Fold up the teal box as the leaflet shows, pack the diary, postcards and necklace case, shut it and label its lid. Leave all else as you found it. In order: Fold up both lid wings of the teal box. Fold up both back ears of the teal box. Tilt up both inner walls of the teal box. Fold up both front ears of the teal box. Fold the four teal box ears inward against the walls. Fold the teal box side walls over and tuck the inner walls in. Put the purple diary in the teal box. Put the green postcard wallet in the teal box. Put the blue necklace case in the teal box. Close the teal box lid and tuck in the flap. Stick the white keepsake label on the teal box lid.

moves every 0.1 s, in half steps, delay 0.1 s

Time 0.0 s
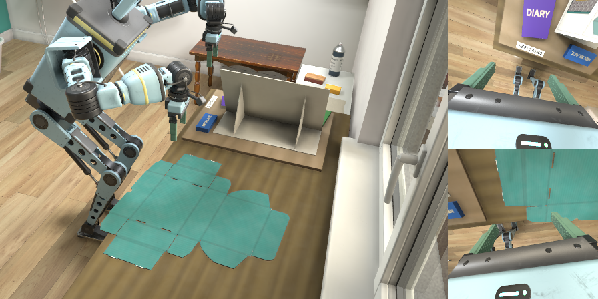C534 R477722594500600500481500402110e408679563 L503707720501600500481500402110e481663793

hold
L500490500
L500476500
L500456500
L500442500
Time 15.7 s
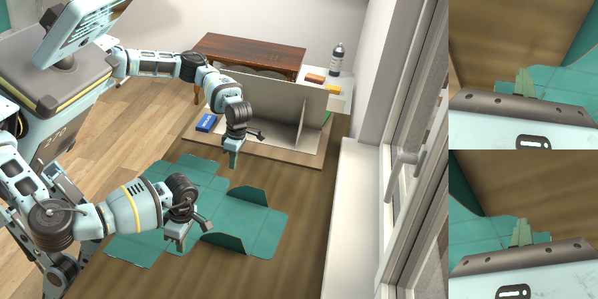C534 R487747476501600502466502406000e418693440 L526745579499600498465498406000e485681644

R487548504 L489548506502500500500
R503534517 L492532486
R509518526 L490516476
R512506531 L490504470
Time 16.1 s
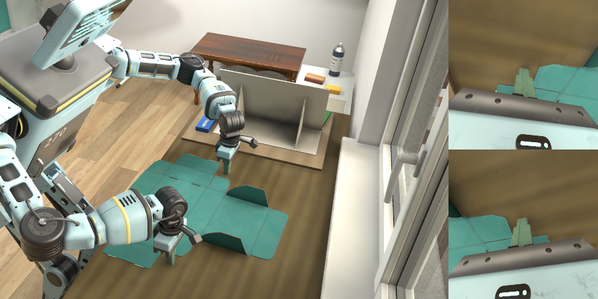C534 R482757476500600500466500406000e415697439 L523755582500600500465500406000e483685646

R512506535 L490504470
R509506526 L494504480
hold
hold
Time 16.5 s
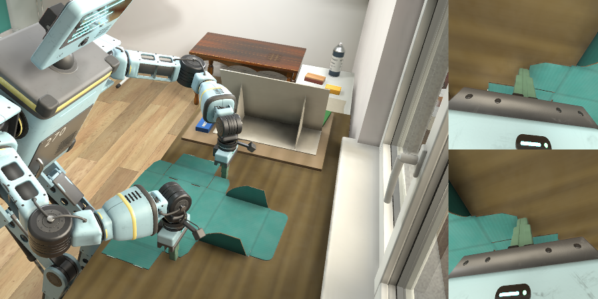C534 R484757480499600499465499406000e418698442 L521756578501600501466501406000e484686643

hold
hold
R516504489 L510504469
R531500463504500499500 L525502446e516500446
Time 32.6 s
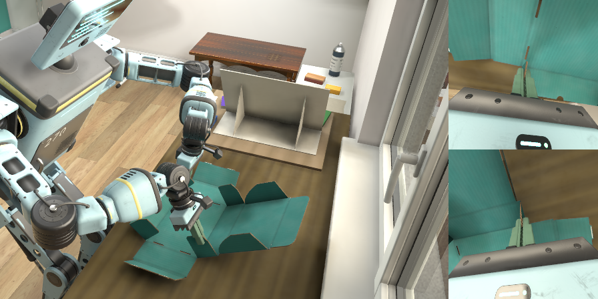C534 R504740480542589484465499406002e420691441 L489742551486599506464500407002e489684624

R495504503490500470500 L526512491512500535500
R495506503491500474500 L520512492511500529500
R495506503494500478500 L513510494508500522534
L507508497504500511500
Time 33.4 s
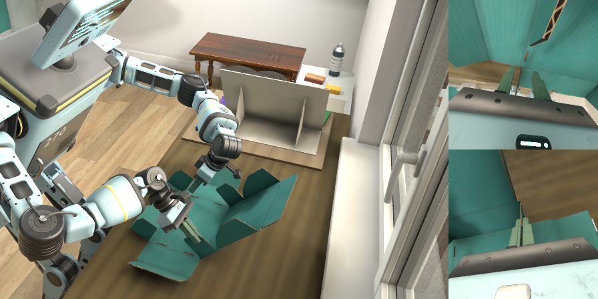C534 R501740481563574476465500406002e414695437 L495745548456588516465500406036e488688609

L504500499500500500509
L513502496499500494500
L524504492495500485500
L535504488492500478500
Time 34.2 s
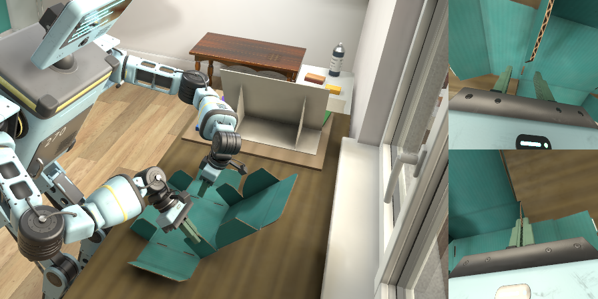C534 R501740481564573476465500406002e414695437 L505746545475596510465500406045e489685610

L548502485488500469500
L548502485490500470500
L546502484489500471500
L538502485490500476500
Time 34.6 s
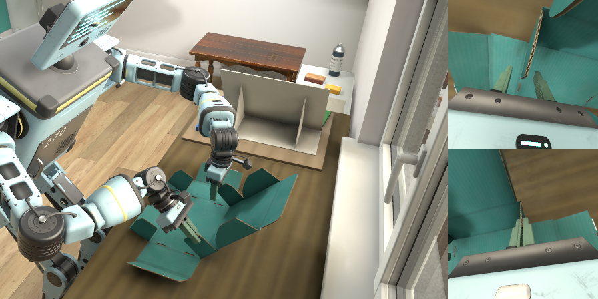C534 R501740481564573476465500406002e414695437 L515746542498600501465500406045e489683613

L526502491493500484500
L513502494498500491500
L504500499
hold
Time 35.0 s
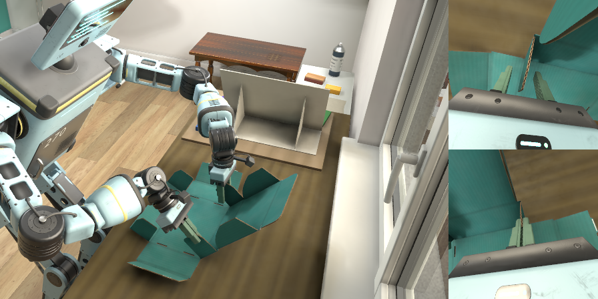C534 R501740481564573476465500406002e414695437 L521747540511599496465500406045e489683614

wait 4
L502502500
L502504500
hold
hold
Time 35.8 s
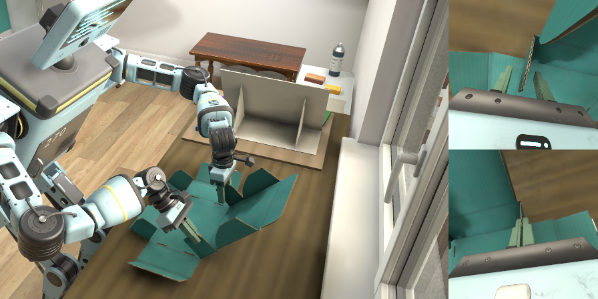C534 R501740481564573476465500406002e414695437 L521747540511599496465500406045e490683614

L500500500
L500500500500500500481
L500498498501498504500
L499496496502498509460
L499498496501498506470
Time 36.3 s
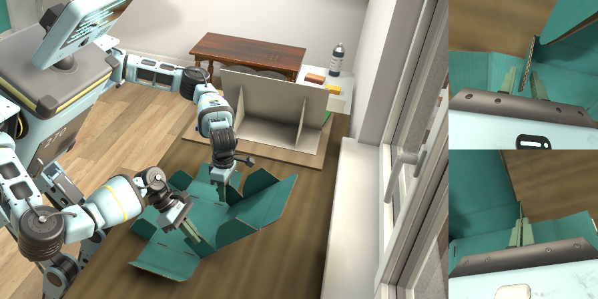C534 R501740481564573476465500406002e414695437 L521747539509600497466500406022e489684613

L500500498500500502500
hold
R502506500500500500534
hold
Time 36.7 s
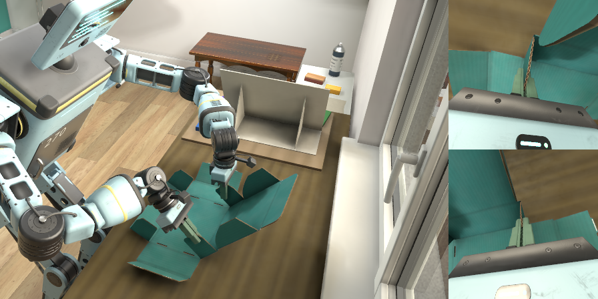C534 R501740480564573476465500406002e414695437 L521746539508600497466500406002e489683612

R502504498
hold
hold
hold
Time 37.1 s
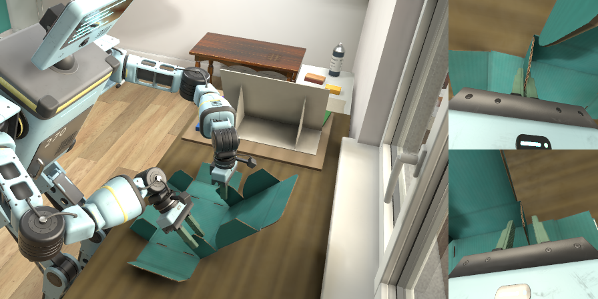C534 R502740480564573476465500406036e414695437 L521746539507600498465500406002e489683612

R498500502500500498509
R480500506
R459500511499500496500
R440498517497500493500e478506486
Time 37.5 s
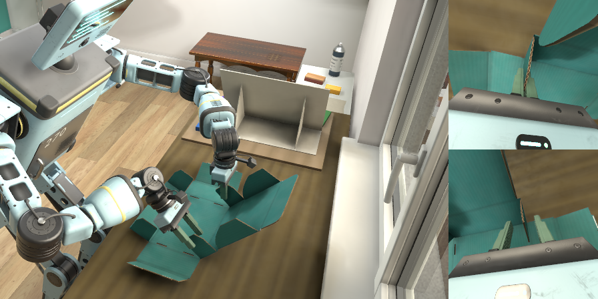C534 R499740481565572476465501406045e413696437 L521746539507600497465500406002e489683612

R424498524496500491500e476508485
R417496527496500491500e476512487
R417498527498500491500e477516492
R420498525496500491500e479518494
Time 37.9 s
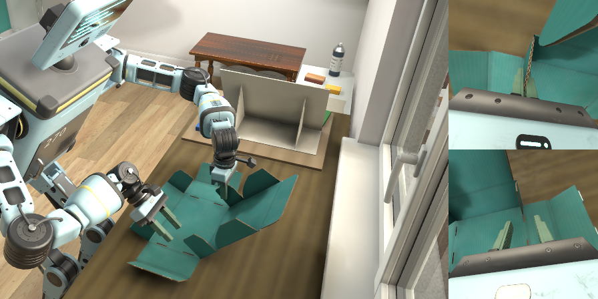C534 R482739487569567474465500406045e408698433 L521746539507600497465500406002e489683612

R419500527496500491491e484524501
R423512528496500491500e487530506
R434526526498500491500
R457536520497500493500
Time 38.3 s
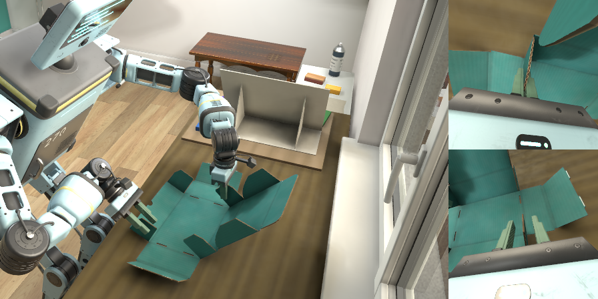C534 R465741493574562473466500406036e404703433 L521746539507600497465500406002e489683612

R481538513497500495500
R495524507
R500508502
R500502500
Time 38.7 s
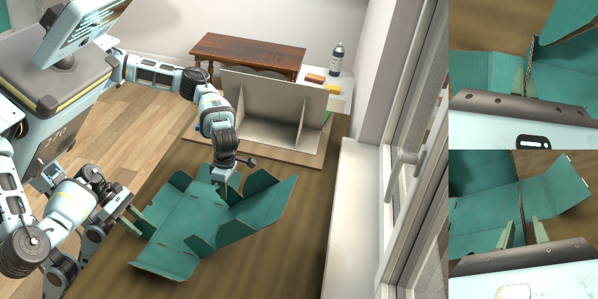C534 R461747495576559472466500406036e402709436 L521746539507600497465500406002e489683612

R500502500500500500464
R500500500
hold
hold
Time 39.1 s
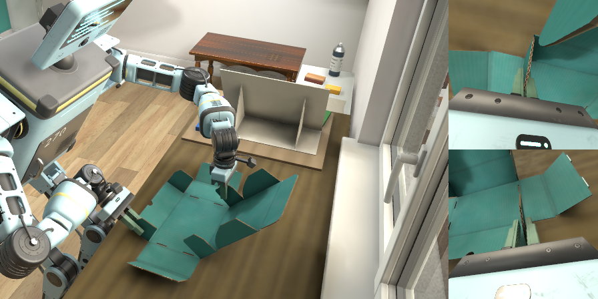C534 R461747495576559472466500406006e402710436 L521746539507600497465500406002e489683612

hold
hold
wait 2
R502498498504498509500
R504496499508498520500 L500502502
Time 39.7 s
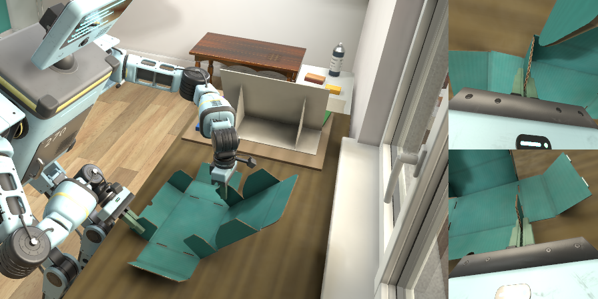C534 R461747495576559472465500406002e402710436 L521746539507600497465500406002e489683612

R506496499511500529500e514472492 L498502502
R506496499512500533500 L497502504500500498500
R504496499514500535500 L493502505499500494500
R502496498514498535500 L489504504496500487500e502494523
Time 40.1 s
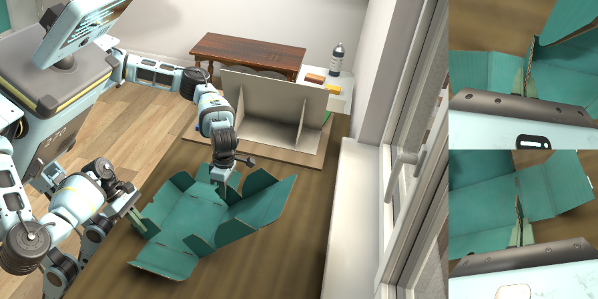C534 R463746495561576478465500406002e404705434 L520746540508600497466500406002e489683612

R502498500513498537500 L487504506494500480500
R502498500513500537500 L486506508492500478500
R502500500513500537500 L484506507492500478500
R500502500513500537500e516482503 L485506505492500478500
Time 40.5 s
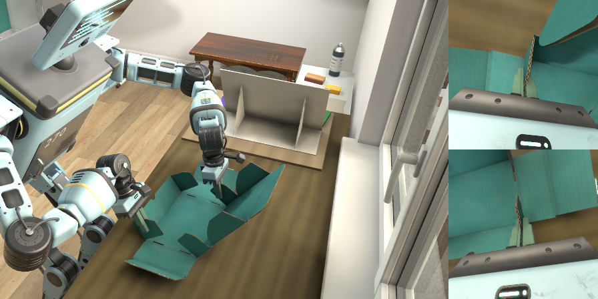C534 R463745495538591486465500406002e407701434 L517747541522597492466500406002e490683619

R500502500513500537500 L485506505492502478500
R500502500513500537500 L485506505492502476500
R500504502513500537500 L484506507492500476500
R500506502514502535500 L485506505492500478500
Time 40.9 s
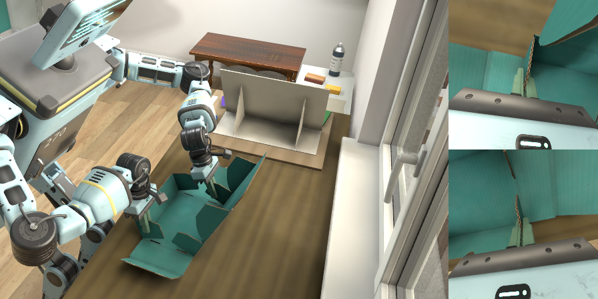C534 R464746494512599495466500406002e411698435 L513748542538592486465500406002e489684624

R498506500512502531500 L485506505492502478500
R498504500510500524500 L485506503490502476500e495510513
R496502501506500513500 L487506504492500476500
R495502503 L489508504492500478500
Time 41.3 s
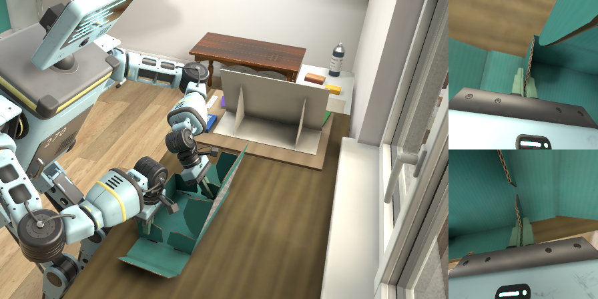C534 R463747495492600503465500406002e414698438 L510750543552583481465500406002e488687628

R496502501 L491510502492502480500
R498500502502500502534 L494510501493502484500
L498508500498500489500
hold
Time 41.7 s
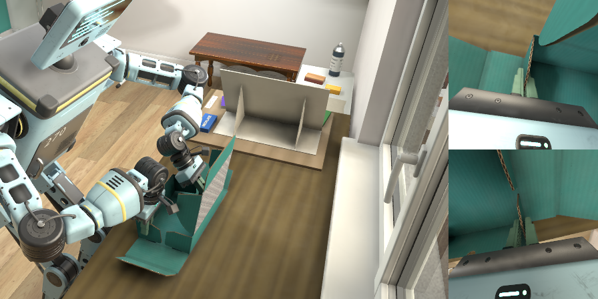C534 R463747495491600503465500406017e414698438 L509751544561576477465500406002e487690630

hold
R500496500500500498509
R498476500497500493500
R497454495494500487460
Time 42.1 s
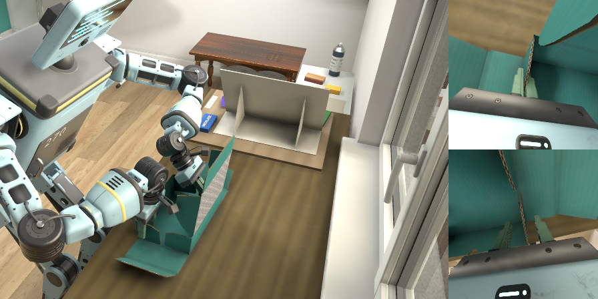C534 R462746495491600504465500406045e414698438 L508751544561576477465500406002e487690629

R498440479496500479460
R500442459497498471462
R503470431502496468500e426476441
R505500409506494467500
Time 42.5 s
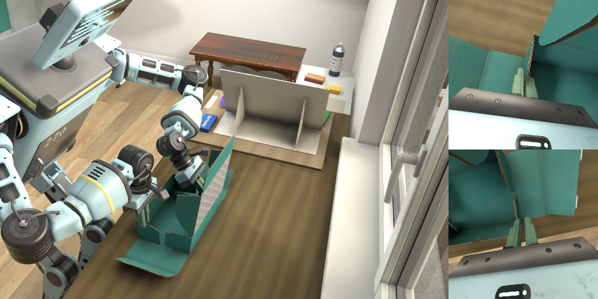C534 R462735489509600501466504406002e409693432 L508751544561576477465500406002e487690629

R507514398508494467500
R507516398508494467500
R507516398508494467500
R508522404510494467500
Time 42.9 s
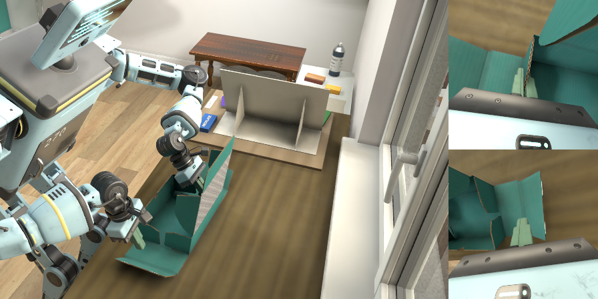C534 R463737467533594508473517405000e385691420 L508751544561576477465500406002e487690629

R508542424510494467500
R507562452508494467500
R508564479507496473500
R505554493506498479500e477508502
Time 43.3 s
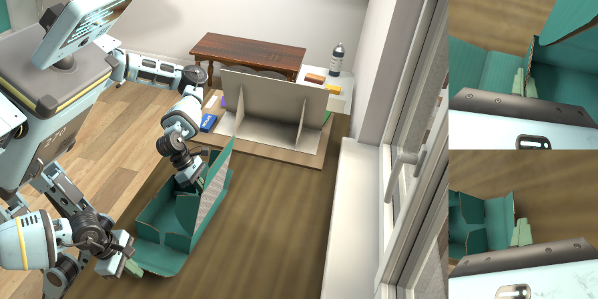C534 R465747453554583516483529406000e365690417 L508751544561576477465500406002e487690629

R504530501
R502510500501500496500
hold
hold
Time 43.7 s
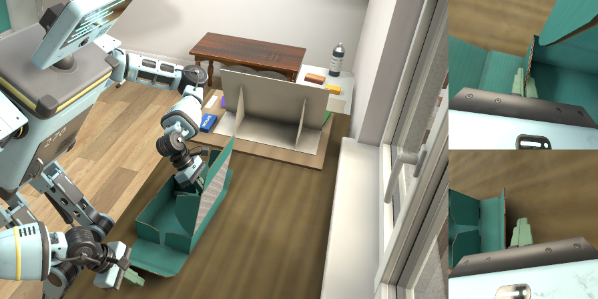C534 R465753452560578518486532406000e362692417 L508751544561576477465500406002e487690629

R500500502
hold
hold
hold
R507494526500498500500
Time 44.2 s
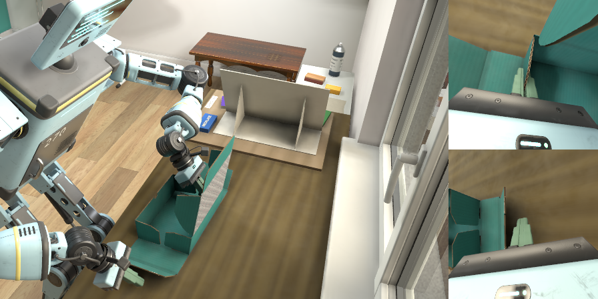C534 R465753453559578518486532406000e362692417 L508751544561576477465500406002e487690629

R517486552
R521468561
R519452559
R521436561493504503500
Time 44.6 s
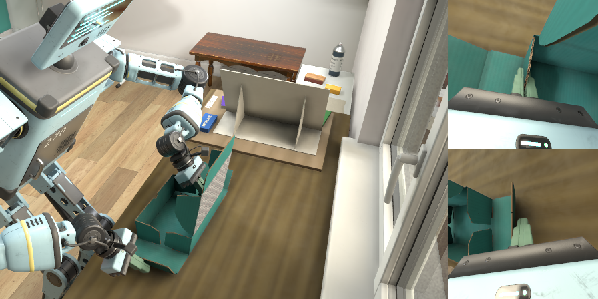C534 R468748463559578518487532406000e367694418 L508751544561576477465500406002e487690629

R522428565484510507500
R525438570478514508500e609510527
R527454572476516510520e625510540
R525474572474518509500e628512555
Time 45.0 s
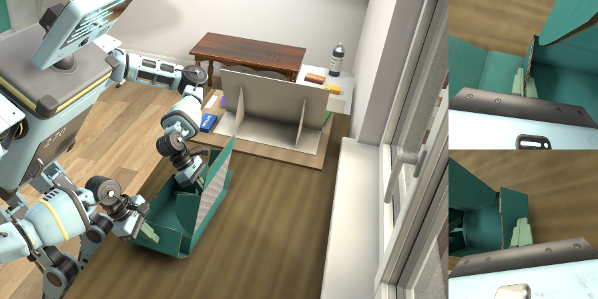C534 R473734476556582504478519404000e383696421 L508751544561576477465500406002e487690630

R522492565474516509540
R518508556480512508528
R512520543487508506535
R508528524493504503500
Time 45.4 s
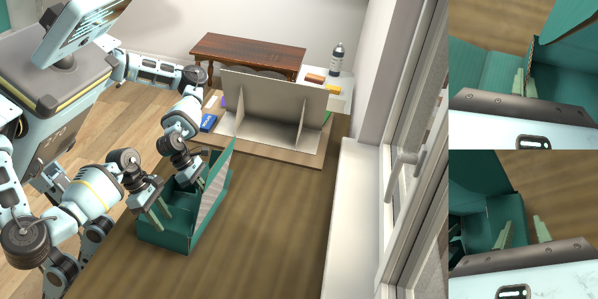C534 R478733489551585484467502406048e407699433 L508751544561576478465500406002e487690629

R504532511500502502526 L500508500
R503538507
R503540507500500500500
R503540507
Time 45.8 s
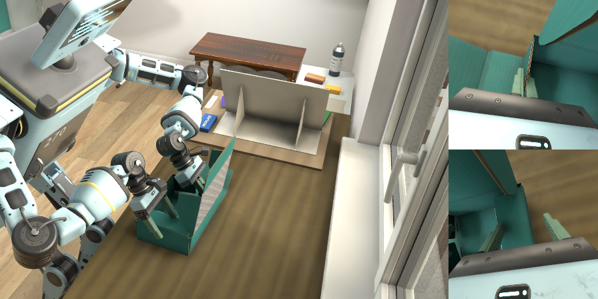C534 R478740492550585482465500406081e410703437 L508751544561576478465500406002e487690629

R503540507500500500478e499512506
R502536502
R499532496500500500468
R498528489
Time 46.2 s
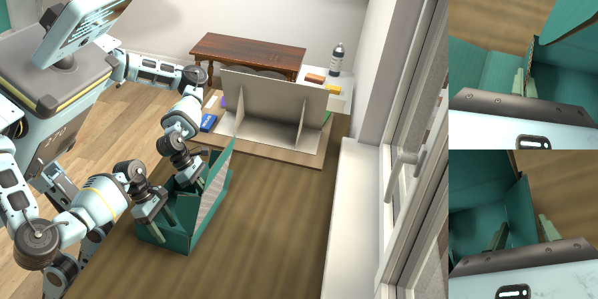C534 R479748493550585482465501406055e409706438 L508751544561576477465500406002e487690629

R496522487498500502472
R495516485
R495512483500500500490 L502508500497500493500
R496512489502498500492
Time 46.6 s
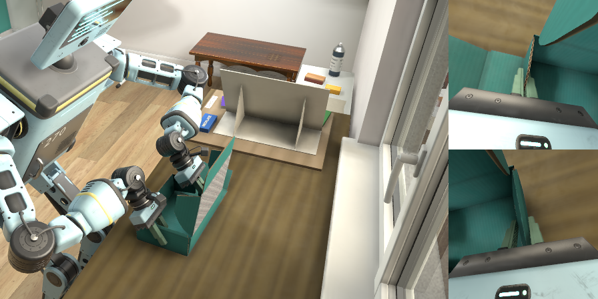C534 R478751490550584481465500406021e407707438 L508751544561576477465500406002e487690629

R498510489500500502476
hold
hold
hold
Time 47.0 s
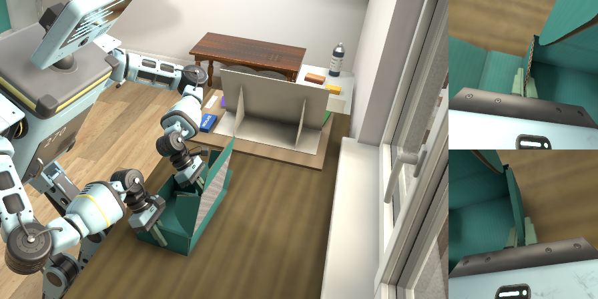C534 R478752489550585481465500406008e405708437 L508751544560576477465500406002e487690630

hold
hold
hold
L502508498497500493534
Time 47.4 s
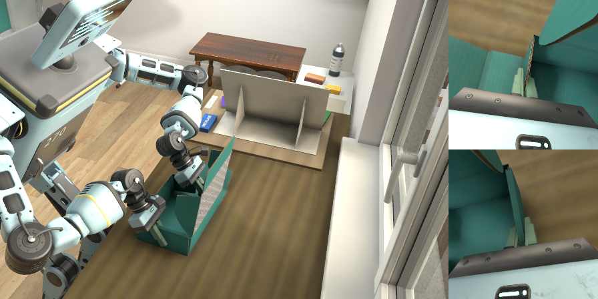C534 R477752489550585481465499406008e405707437 L508751544560576477464500407002e487690630

hold
hold
L502510502
hold
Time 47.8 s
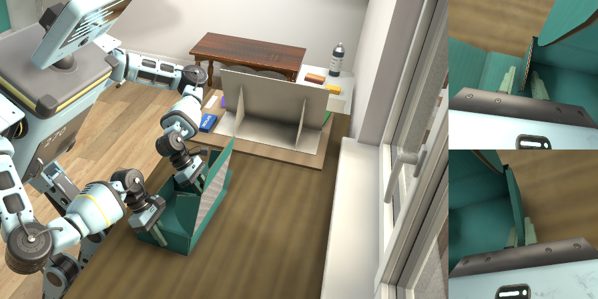C534 R477752489550585481465499406008e405707437 L508750543562575476464500407036e487690630

hold
L500510500500500498509
L491496504502500502500
L478474510503500507500
L467444514504500511500e506464509
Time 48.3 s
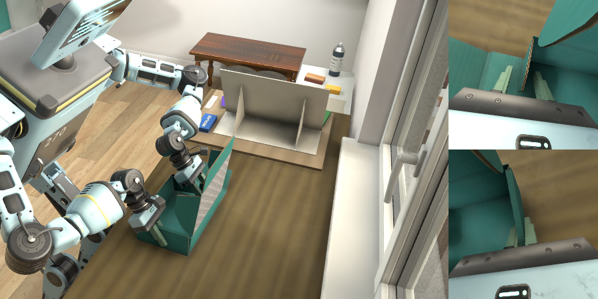C534 R478752489550585481466499406008e405707437 L508750544561576477465500406045e487690630

L458426518505498515460e508450512
L466430530503500517460
L483444546501504516462
L508474567495506513500
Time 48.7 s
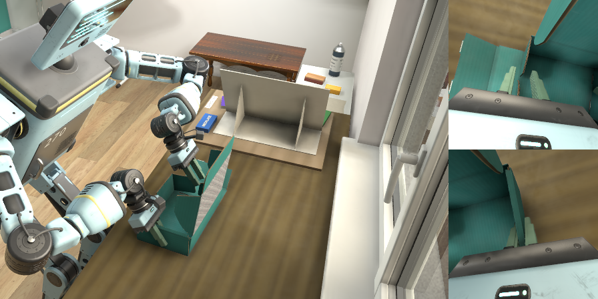C534 R478752489550585481466500406008e405708436 L500737549553582479465499406024e488682634

L530500579488508508500
L541514585484510507500e442492621
L545514584484512507500
L545514584485510505500
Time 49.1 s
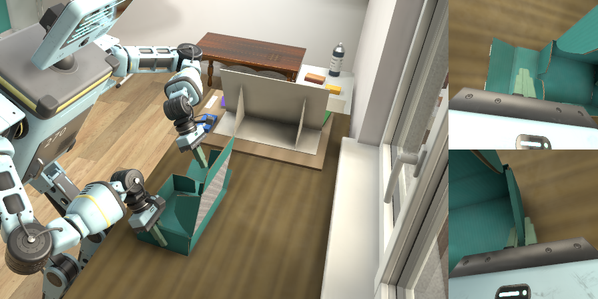C534 R478752489550585481465500406008e405708436 L504734565545584470460489409000e479679657

L543520584483510505500
L533542563482510507500
L521570541482512507500
L511574518485510505500
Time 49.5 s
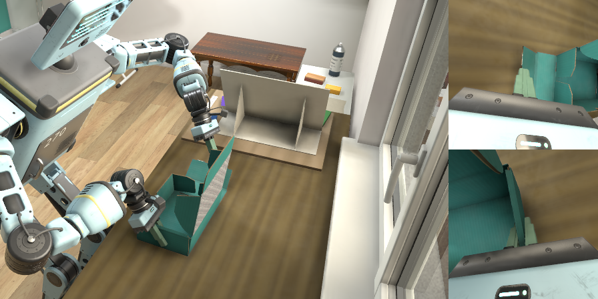C534 R478752489550585481465500406008e405708436 L513740581538582456453476415000e466678675

L503558505489506502500
L491528474496504501500e515508485
L480496443
L476468432500500500500
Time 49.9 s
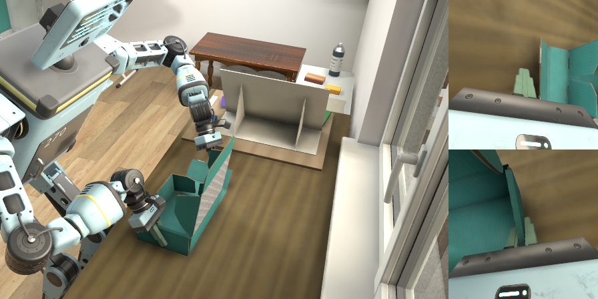C534 R478752489550585481465499406008e405708437 L514752582533579448449468420000e465682675

L475454438
L479438439507496497500
L477428437515492495500
L477434430520486494500e560478422
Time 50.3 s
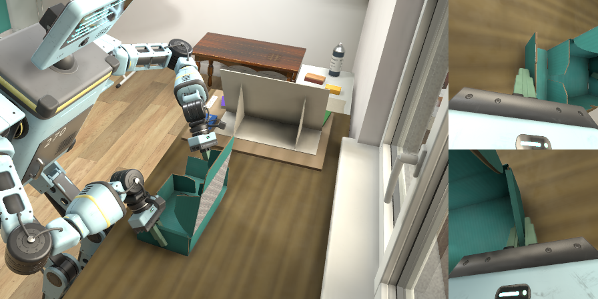C534 R478752489550585481465500406008e405708436 L509742568534579450450470419000e471682668

L475450428524484492520
L475472430526484491500
L474488432526484491540
L476504443520486492528
